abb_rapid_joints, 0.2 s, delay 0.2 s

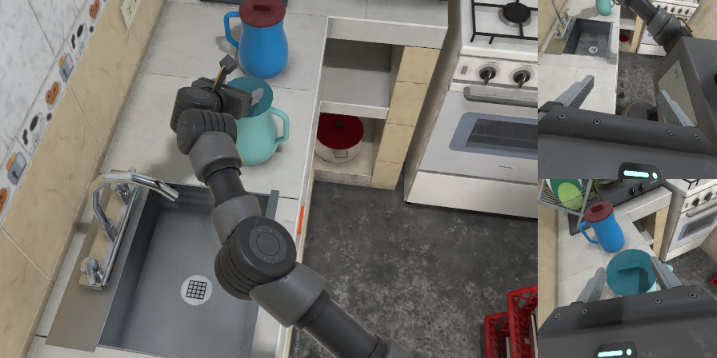R joints 112 20 99 47 24 46 85, 503 -852 616, -22 -81 -54, -97 26 0, 76. L joints 110 38 -43 125 -62 38 -62, 323 62 738, -7 -81 -58, -99 13 -7, 110. Torso joints 639. Camera 299 -89 1482, 10 -53 -84, -99 -16 -2
T_ROB_R: MoveAbsJ [112.4,20.4,98.5,47.4,23.6,45.9,84.5], vmax, fine, tool0;
T_ROB_R: g_MoveTo 76.5;
T_ROB_L: MoveAbsJ [110.4,38.2,-43.5,125.5,-62.3,37.6,-62.1], vmax, fine, tool0;
T_ROB_L: g_MoveTo 110.0;
Set_torso [639.1];

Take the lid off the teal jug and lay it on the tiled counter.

T_ROB_R: MoveAbsJ [110.0,22.0,99.8,46.5,22.7,44.5,85.4], vmax, fine, tool0;
